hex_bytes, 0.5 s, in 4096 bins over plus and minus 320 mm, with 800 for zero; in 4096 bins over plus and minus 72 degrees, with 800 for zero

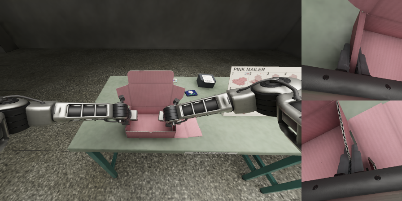R 107 505 371, 11 86 49, 97 0 -22, 2. L -123 491 378, 0 86 51, 100 0 1, 9. Base. Head 0 43. Camera 528, 0 68 73, 100 0 0

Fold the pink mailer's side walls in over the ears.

800800800800800800FF07DA8018448027FB80DEEC800800800800800
